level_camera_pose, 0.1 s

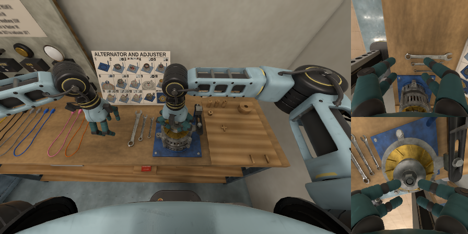R -1 424 254, -1 100 -2, 96 0 -27, 27, tips 19 -21 109, 19 21 109, -19 21 109, -19 -21 109. L -258 413 253, 0 100 0, 1 0 100, 55, tips 19 35 132, 19 -36 131, -19 -35 131, -19 35 131. Base. Head 0 54. Camera 577, 0 81 58, 100 0 0
R500606314499600498596500473027t500500500i500500500m500500500r500500500 L436603313500600500501500600055t500500500i500500500m500500500r500500500 B500500500 E500500

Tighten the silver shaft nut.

R503606314501600498593500537027 L436603313500600501501499600055t500501500
